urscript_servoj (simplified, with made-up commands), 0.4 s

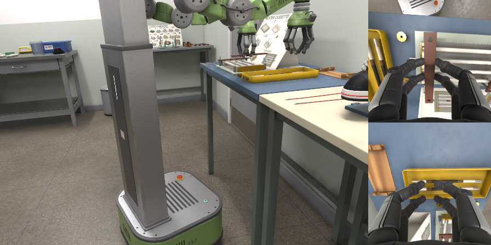R joints 12 -5 65 54 117 151 -54, 517 -287 935, 1 0 -100, -94 35 -1, 17, tips 18 -16 146, 18 17 146, -18 16 147, -18 -16 147. L joints -33 -4 64 50 56 -143 -20, 462 -45 913, 0 1 -100, 33 94 1, 16, tips 18 16 146, 18 -16 146, -18 -16 146, -18 16 146. Torso joints 727. Base. Camera -446 -997 1055, 46 81 -35, 86 -51 -6
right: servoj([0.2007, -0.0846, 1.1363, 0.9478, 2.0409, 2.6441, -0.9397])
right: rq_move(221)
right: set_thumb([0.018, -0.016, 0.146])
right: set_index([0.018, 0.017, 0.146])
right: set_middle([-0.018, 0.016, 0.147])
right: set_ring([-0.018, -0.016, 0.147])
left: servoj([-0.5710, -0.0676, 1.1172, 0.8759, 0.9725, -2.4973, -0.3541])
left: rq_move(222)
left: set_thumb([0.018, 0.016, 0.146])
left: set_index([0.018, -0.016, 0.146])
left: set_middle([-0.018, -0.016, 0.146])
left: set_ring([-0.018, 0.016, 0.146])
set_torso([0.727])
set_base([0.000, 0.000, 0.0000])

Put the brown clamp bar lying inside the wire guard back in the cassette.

right: servoj([0.2015, -0.0845, 1.1361, 0.9480, 2.0420, 2.6441, -0.9402])
right: set_index([0.018, 0.016, 0.146])
left: servoj([-0.5936, -0.0444, 1.0566, 0.8888, 0.9327, -2.4394, -0.4022])
left: rq_move(252)
left: set_thumb([0.018, 0.001, 0.140])
left: set_index([0.018, 0.006, 0.135])
left: set_middle([-0.018, 0.008, 0.135])
left: set_ring([-0.018, -0.007, 0.135])
set_base([0.000, 0.000, 0.0001])
